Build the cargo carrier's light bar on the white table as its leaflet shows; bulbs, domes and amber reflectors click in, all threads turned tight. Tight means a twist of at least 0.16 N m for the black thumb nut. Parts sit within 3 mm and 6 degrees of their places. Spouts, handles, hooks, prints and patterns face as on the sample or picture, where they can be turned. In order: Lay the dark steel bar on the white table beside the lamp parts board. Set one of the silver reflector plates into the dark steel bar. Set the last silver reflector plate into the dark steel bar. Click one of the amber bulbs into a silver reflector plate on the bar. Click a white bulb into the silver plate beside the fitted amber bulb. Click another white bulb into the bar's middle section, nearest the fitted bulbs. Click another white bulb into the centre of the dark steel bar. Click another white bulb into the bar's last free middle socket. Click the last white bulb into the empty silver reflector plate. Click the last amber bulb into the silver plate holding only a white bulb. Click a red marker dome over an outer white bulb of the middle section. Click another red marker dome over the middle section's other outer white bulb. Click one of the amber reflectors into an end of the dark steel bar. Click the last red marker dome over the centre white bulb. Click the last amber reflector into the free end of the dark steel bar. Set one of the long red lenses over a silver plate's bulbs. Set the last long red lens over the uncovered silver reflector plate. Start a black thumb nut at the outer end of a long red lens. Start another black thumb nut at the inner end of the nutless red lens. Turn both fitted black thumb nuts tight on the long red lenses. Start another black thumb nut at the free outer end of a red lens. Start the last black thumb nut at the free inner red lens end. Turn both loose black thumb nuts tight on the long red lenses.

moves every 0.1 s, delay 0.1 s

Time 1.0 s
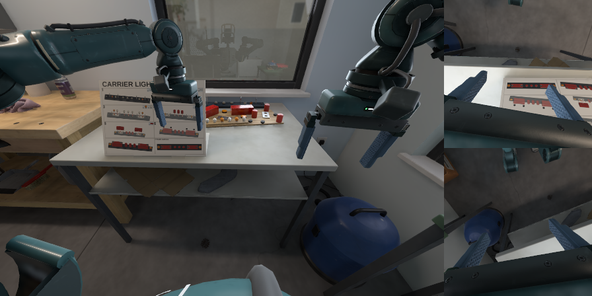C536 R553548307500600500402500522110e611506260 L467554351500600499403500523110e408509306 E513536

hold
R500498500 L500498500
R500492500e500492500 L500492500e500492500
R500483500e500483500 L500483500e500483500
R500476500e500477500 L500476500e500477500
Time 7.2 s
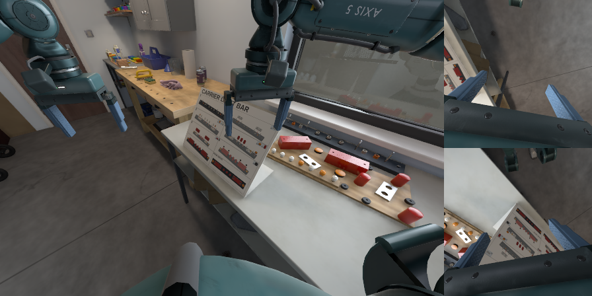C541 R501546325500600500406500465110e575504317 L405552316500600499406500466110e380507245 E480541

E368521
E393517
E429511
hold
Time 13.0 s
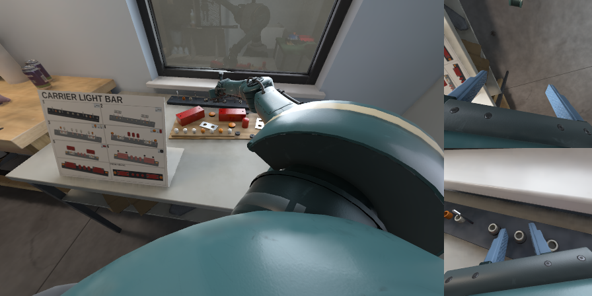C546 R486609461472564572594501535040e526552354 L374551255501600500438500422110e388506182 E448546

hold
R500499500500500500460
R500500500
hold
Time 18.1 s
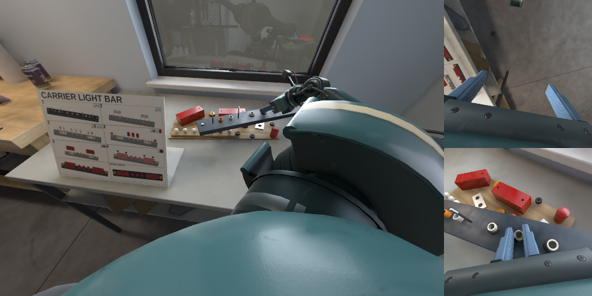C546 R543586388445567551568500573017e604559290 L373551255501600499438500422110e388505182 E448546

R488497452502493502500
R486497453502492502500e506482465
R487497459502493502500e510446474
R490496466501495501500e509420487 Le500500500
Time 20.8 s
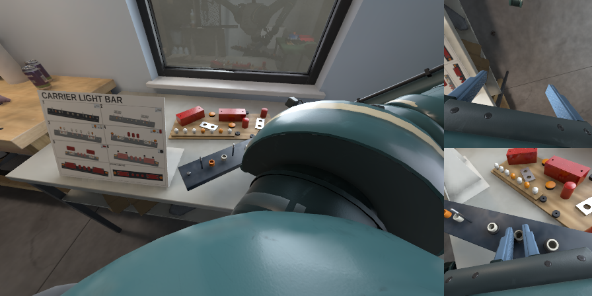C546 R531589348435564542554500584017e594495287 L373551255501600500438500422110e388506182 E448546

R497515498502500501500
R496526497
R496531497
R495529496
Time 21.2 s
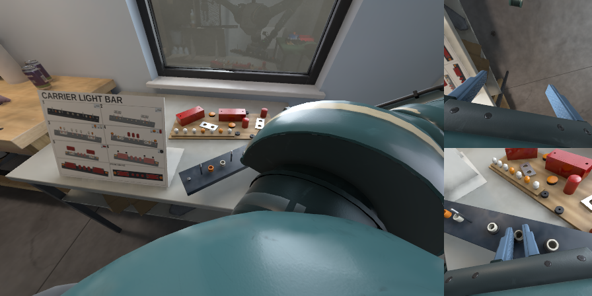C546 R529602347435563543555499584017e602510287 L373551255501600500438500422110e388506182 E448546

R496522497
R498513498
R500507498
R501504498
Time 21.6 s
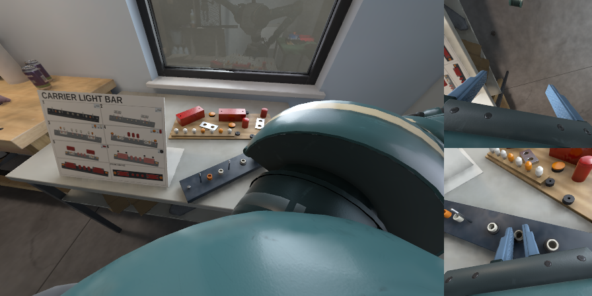C546 R529609347435563543555499584017e605521288 L373551255501600500438500422110e388506182 E448546

R500502498
R500500499
hold
hold
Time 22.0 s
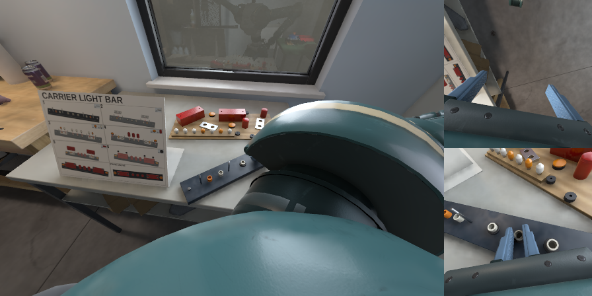C546 R529609347435562543555499584017e605522288 L374551255501600500438500422110e388506182 E448546

R501497499
hold
hold
hold
R501497499
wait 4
R499500500500500500519
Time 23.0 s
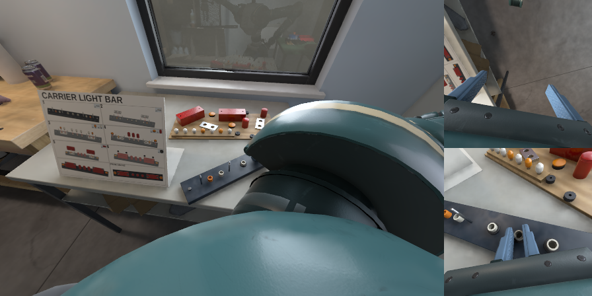C546 R529609347435563543555499584017e605522288 L373551255501600500438500422110e388506182 E448546

hold
hold
hold
hold
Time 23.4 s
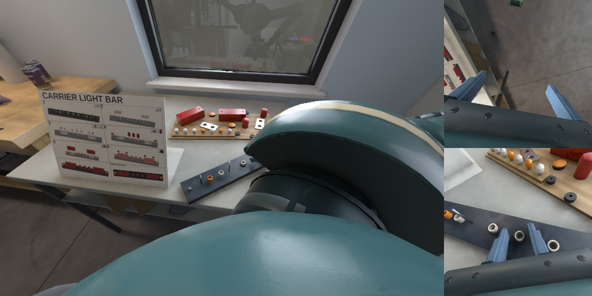C546 R529609347435562543555499584036e605522288 L374551255501600500438500422110e388506182 E448546

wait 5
R501501500
R501501501
hold
hold
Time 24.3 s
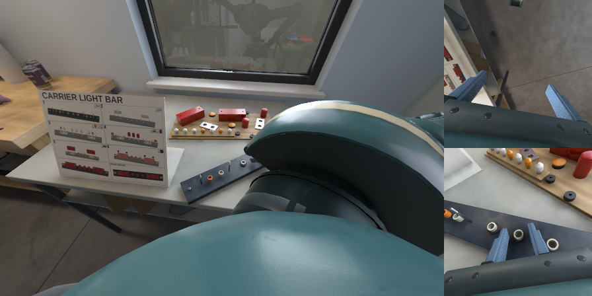C546 R529610347435563543555499584036e605522288 L374551255501600500438500422110e388506182 E448546

hold
R499493502501498498500
R498484506502496495520
R499474512505490488500
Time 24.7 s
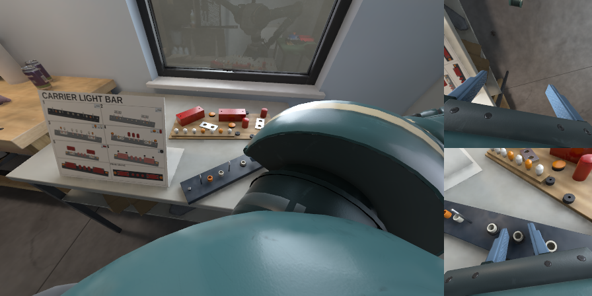C546 R529606348436564542552496585038e604518290 L373551255501600500438500422110e388506182 E448546

R501468517508484481500e470441526
R503471523510479478500e460438530
R505476529510477477500e453444532
R509484537509474476500e448454536
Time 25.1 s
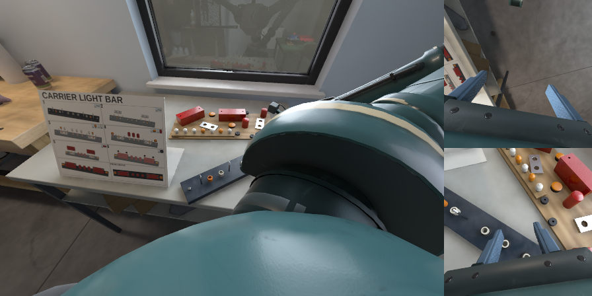C546 R530594359448579533517471594056e588493302 L374551255501600500438500422110e388506182 E448546

R514492544508470475500e445467541
R516498549507467474500
R517501551505464474500
R518502551503462475500
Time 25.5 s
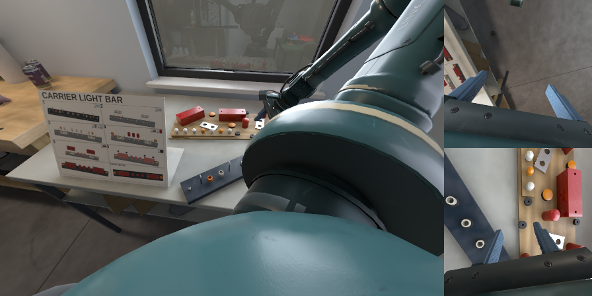C546 R536593376465591522467466588056e566484320 L374551255501600500438500422110e388506182 E448546

R519502550501462477500
R518505547500463480500
R516511542498465482500
R513521536496467484500
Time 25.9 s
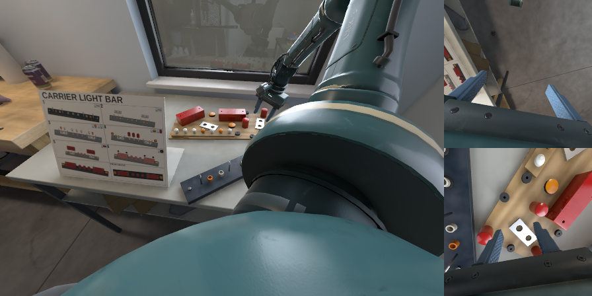C546 R543597398488599506415486551056e555492335 L374551255501600500438500422110e388506182 E448546

R510530529495470486500
R507531519496478490500
R504524511498489495500
R501513505500496499500
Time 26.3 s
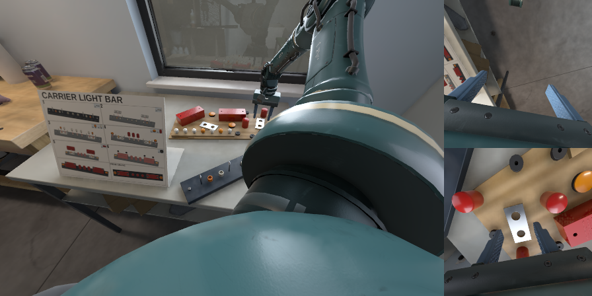C546 R546608404499600499404499527056e552507345 L374551255501600500438500422110e388506182 E448546

R500505502
hold
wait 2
R500500500
R500504500
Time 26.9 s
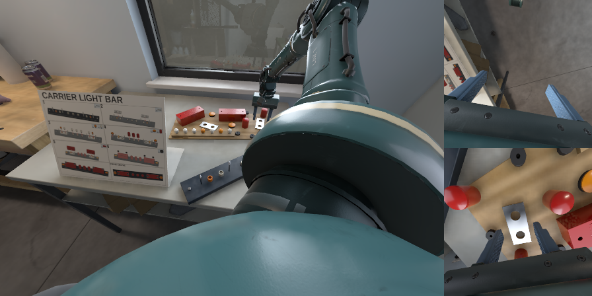C546 R546609405499600500404499527056e552508346 L374551255501600500438500422110e388506182 E448546

R500509500
R500513500
R500513501
R500510501
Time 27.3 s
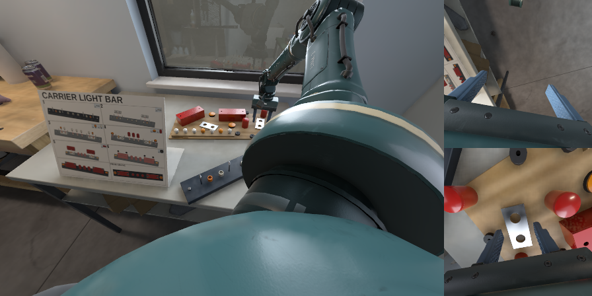C546 R546613405499600500404499527056e552511347 L374551255501600500438500422110e388506182 E448546

R500506500
R500503500
hold
hold
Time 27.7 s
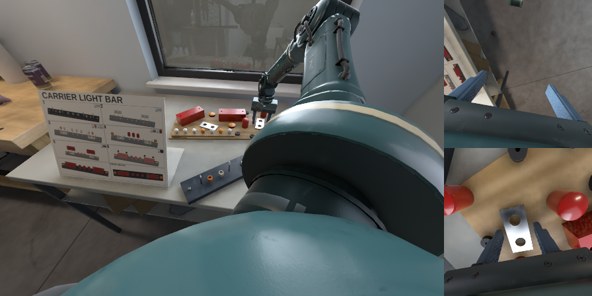C546 R546615405499600500404499527056e552512347 L374551255501600500438500422110e388506182 E448546

R500500500500500500480
hold
hold
hold
hold
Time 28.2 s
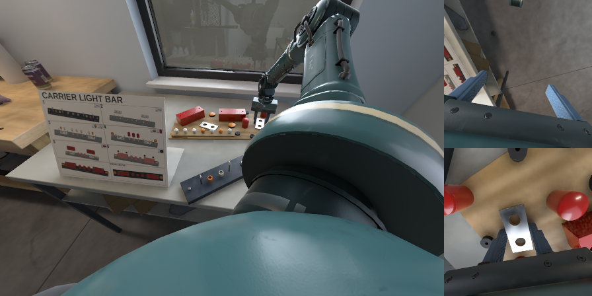C546 R546615405499600500404499527040e552512347 L374551255501600500438500422110e388506182 E448546

hold
R500500500500500500495
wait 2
R500491499
R500480499500502500500
R502464497500507500500
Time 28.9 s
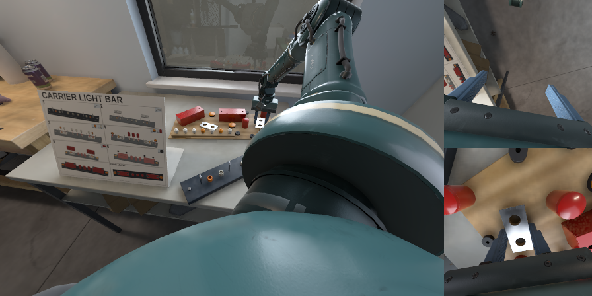C546 R546610405498600500404498529040e552510346 L374551255501600500438500422110e388506182 E448546

R505455493500512500500e497466484
R508452486500515500500
R511458481500516500500
R515471475500515500500e509471475
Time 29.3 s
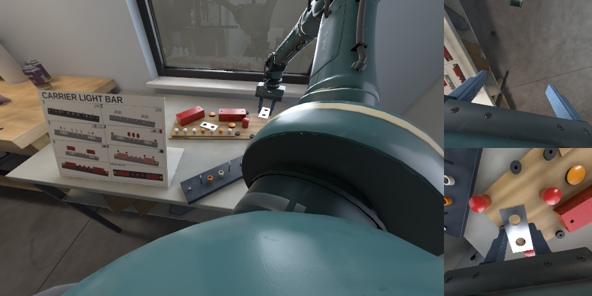C546 R549593400498600501411498546040e552495338 L374551255501600500438500422110e389506182 E448546

R519483469499514500500e513476475
R523493461499515500500
R526498456499517500500
R527500453499518500500
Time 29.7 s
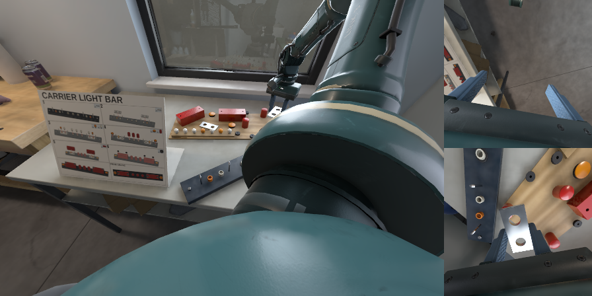C546 R560589382498600500426498567040e557485327 L374551255501600500438500422110e388506182 E448546

R525501455499517500500
R520510464500515499500e501490487
R515520475500514499500e499500500
R510534485499513500500e501511514
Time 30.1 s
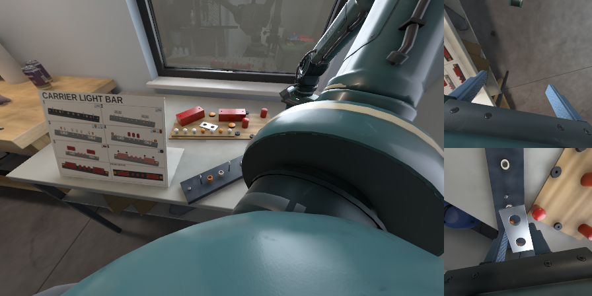C546 R567593369499600501440499580040e559481321 L374551255501600500438500422110e388506182 E448546

R505542491499513500500
R503536496500509500500
R500523499
R500510500
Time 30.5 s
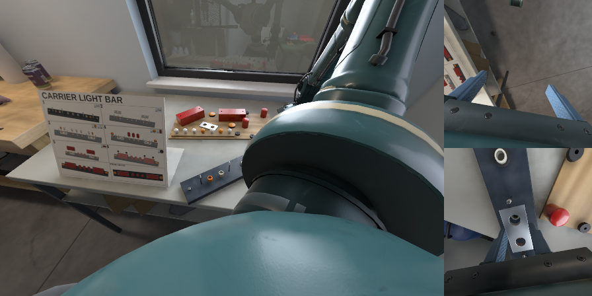C546 R568607367499600500451499587040e560488328 L374551255501600500438500422110e388506182 E448546

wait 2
R500500500
hold
R500503501
R500505501
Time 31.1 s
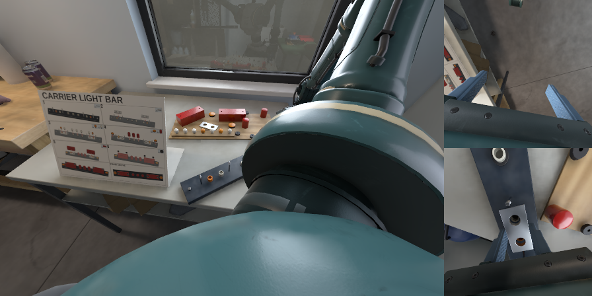C546 R568608367499600500451499587040e561489329 L374551255501600500438500422110e388506182 E448546

R500506500
R500505499
R500503500
hold
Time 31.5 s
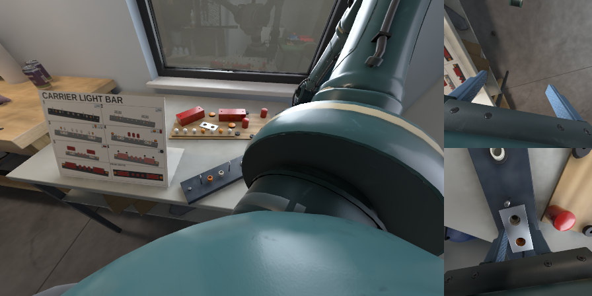C546 R568610367499600500451499587040e561490330 L374551255501600500438500422110e389506182 E448546

hold
R500500499
R499499499
R499498500
hold
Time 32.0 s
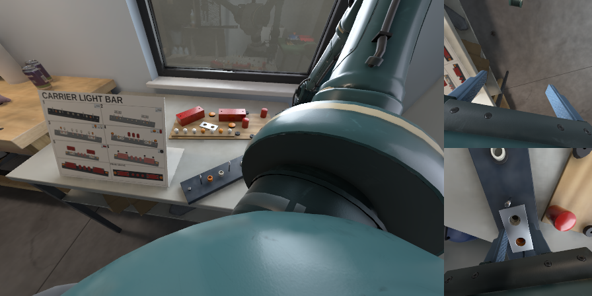C546 R568609367499600500451499587040e561489330 L374551255501600500438500422110e388506182 E448546

R500501500
R500504500
hold
hold
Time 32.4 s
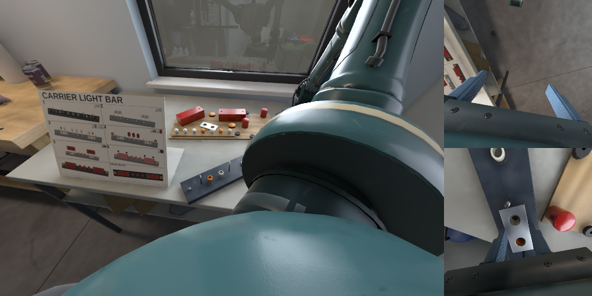C546 R568610367499600500451499587040e561490330 L374551255501600500438500422110e388506182 E448546

hold
R501500500
R501498500
hold
hold
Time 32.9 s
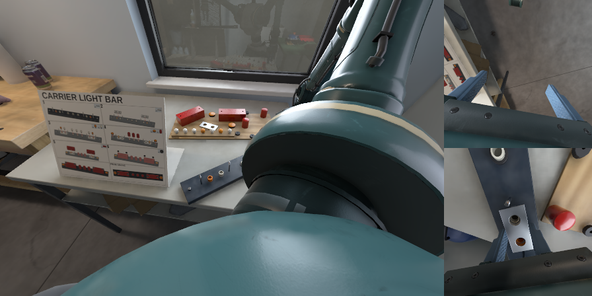C546 R568609367499600500451499587040e561489329 L374551255501600500438500422110e388506182 E448546

R500502500
R500504500
hold
R500501500
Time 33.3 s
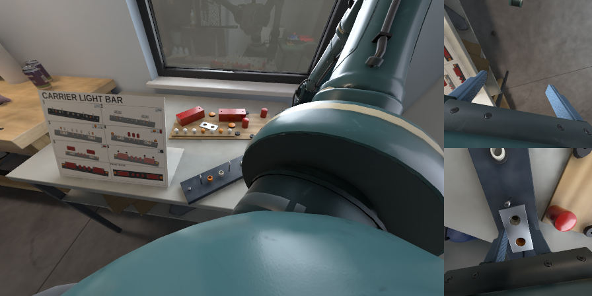C546 R568610367499600500451499587040e561490330 L374551255501600500438500422110e388506182 E448546

hold
hold
R500504500
R500508500
R500509500
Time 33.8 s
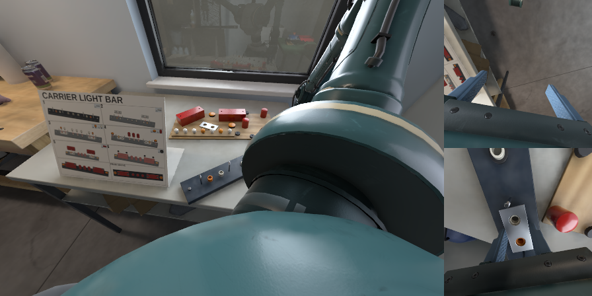C546 R568612367499600500451499587040e562491331 L374551255501600500438500422110e388506182 E448546

R500506500
R500502500
hold
hold
R500501500500500500511
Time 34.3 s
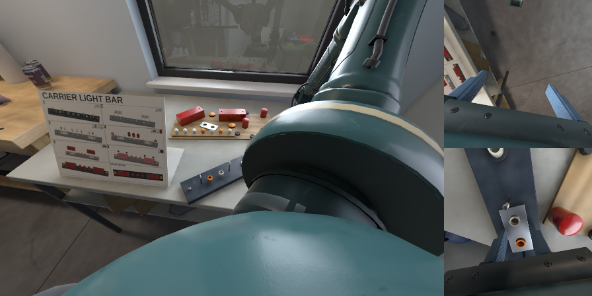C546 R568613367499600500451499587040e562492332 L374551255501600500438500422110e388506182 E448546

hold
hold
hold
R500497500
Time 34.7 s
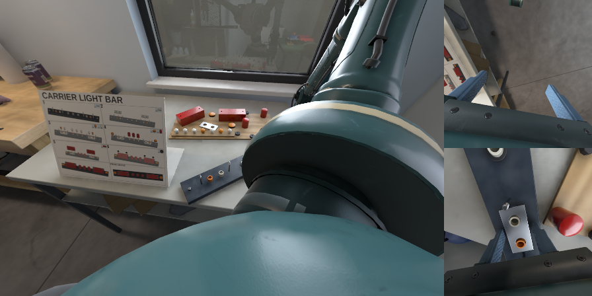C546 R568613367499600500451499587051e562492332 L374551255501600500438500422110e388506182 E448546

R500492500
R500485500
R500479500
R500479500
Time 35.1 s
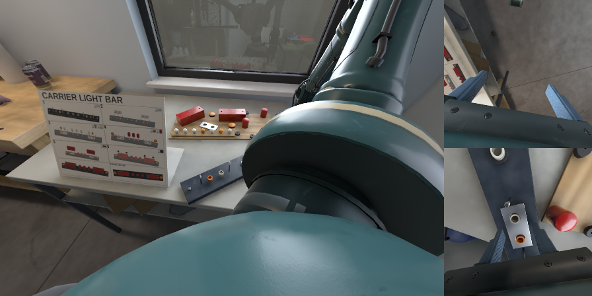C546 R568608367499600500451499587051e561488328 L374551255501600500438500422110e388506182 E448546

R500484500
R500491500
hold
hold
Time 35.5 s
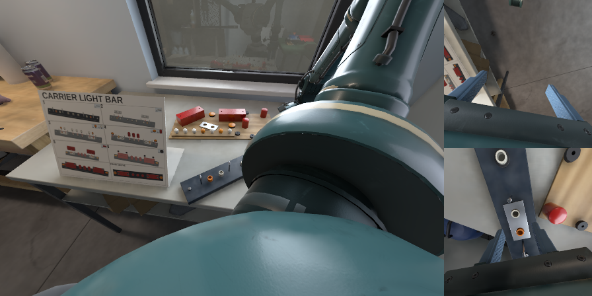C546 R568603367499600500451499587051e561486326 L374551255501600500438500422110e388506182 E448546

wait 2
Re508502496
Re517503492
Re521505490
Re521506490
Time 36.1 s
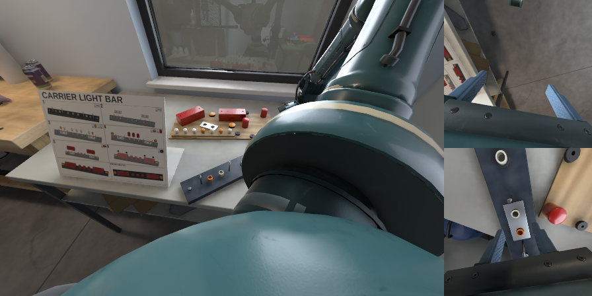C546 R568603367499600500451499587051e566487323 L374551255501600500438500422110e388506182 E448546

Re522508489
Re523509489
Re523511489
R499501500e523513489
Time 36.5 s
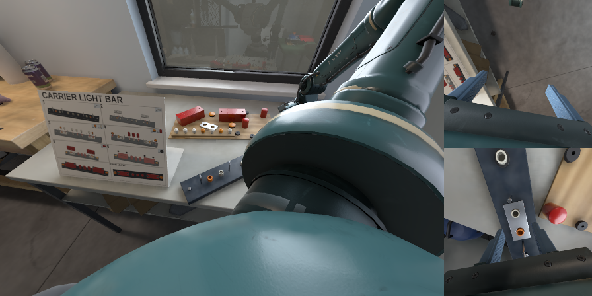C546 R569603367499600500451499587051e576491319 L374551255501600500438500422110e388506182 E448546

Re523515488
Re523516488
Re523518488
Re522520488
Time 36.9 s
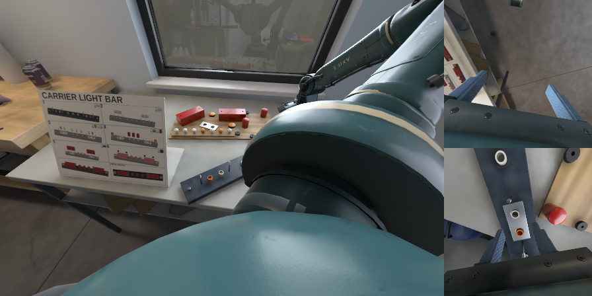C546 R568603367499600500451499587051e585497314 L374551255501600500438500422110e388506182 E448546

R500501499e521522488
Re520524489
Re519525489
Re518527490
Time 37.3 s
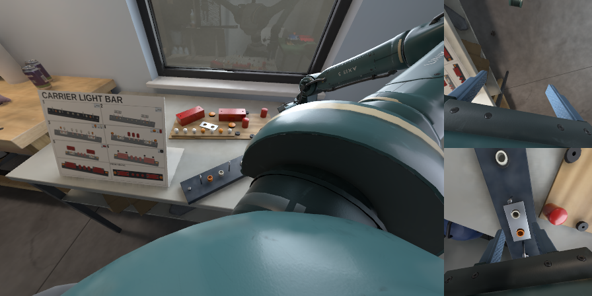C546 R568603367499600500451499587051e594507309 L374551255501600500438500422110e388506182 E448546

R499501500e517529490
Re514530492
Re513531491
Re511532492
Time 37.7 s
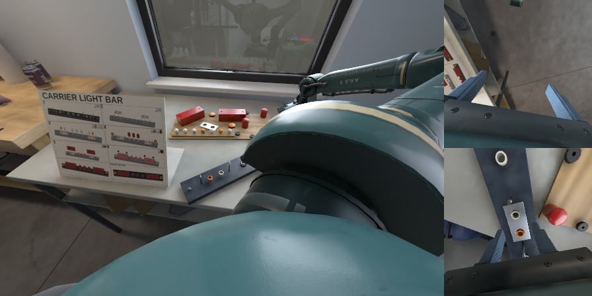C546 R568603367499600500451499587051e600519304 L374551255501600500438500422110e388506182 E448546

Re509533493
Re507534494
R499500500e506533493
Re504529495
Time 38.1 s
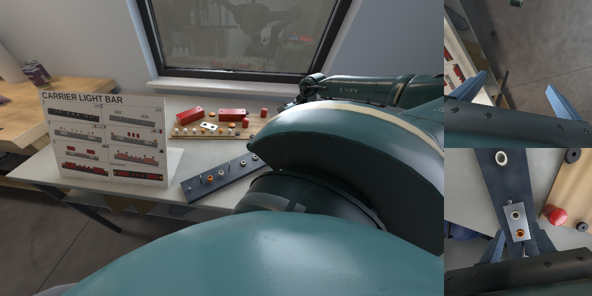C546 R569603367499600500451499587051e604533301 L374551255501600500438500422110e388506182 E448546

hold
hold
R500501500
hold
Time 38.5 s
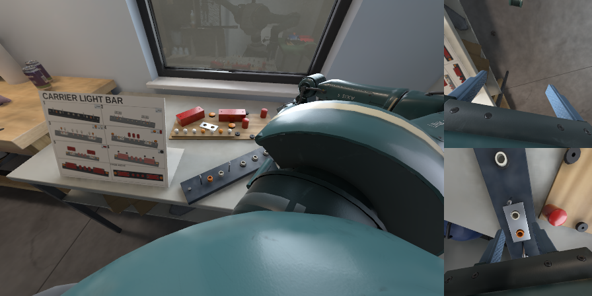C546 R568604367499600500451499587051e604538301 L374551255501600500438500422110e388506182 E448546

hold
R496493502500501500506
R491486504500502500500
R478481508500506500500
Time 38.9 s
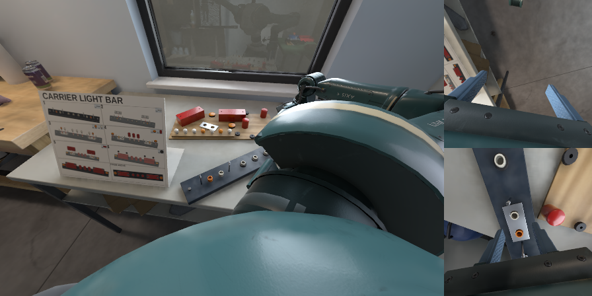C546 R566600368499600500453499588057e604537302 L374551255501600500438500422110e388506182 E448546

R467482513500509500500e490503526
R456485517500512500500
R451489519500515500500
R449493519500516500500
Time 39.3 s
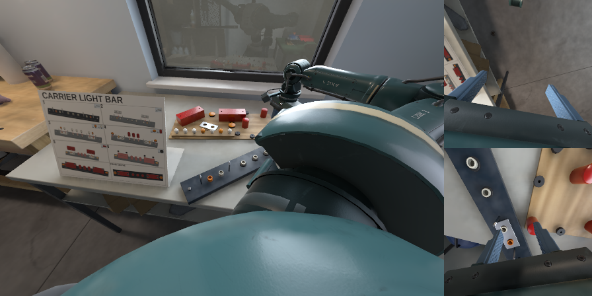C546 R550594374499600500468500595057e598537315 L374551255501600500438500422110e388506182 E448546

R449497520500516500500
R449499520500515500500
R449500520500515500500
R449500520501516501500
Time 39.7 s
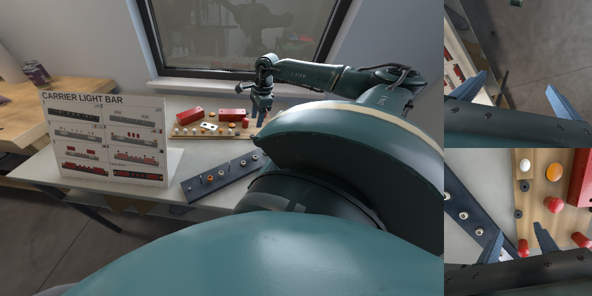C546 R526593383499600499492501600057e585537332 L374551255501600500438500422110e388506182 E448546

R449501519501516501500
R449502519500516500500
R449504520500515500500
R450506520501515500500
